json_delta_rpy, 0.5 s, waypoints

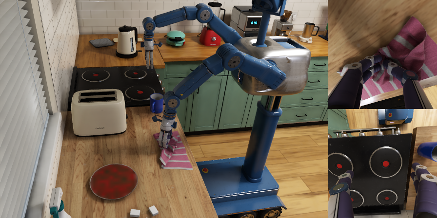R 660 -225 203, 0 0 -100, 0 100 0, 126, tips 0 -75 146, 12 74 147, -12 74 147. L 653 334 19, 10 13 -99, -61 -78 -17, 1, tips 0 9 146, 12 -9 148, -12 -10 148. Camera 908 1398 931, -18 -82 -54, -98 19 5

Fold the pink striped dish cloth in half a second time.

{"right": {"position": {"x": 0.4, "y": 0.1, "z": -0.1}, "rotation": {"roll": 0.0, "pitch": -0.1, "yaw": 0.0}}, "left": {"position": {"x": -4.2, "y": 4.9, "z": 12.6}, "rotation": {"roll": -3.8, "pitch": 3.1, "yaw": 0.1}, "grip": 0.00, "thumb": {"thumb_x": 0.0, "thumb_y": -9.6, "thumb_z": -2.3}, "index": {"index_x": 0.0, "index_y": 9.2, "index_z": -2.4}, "middle": {"middle_x": 0.0, "middle_y": 10.1, "middle_z": -2.7}}}
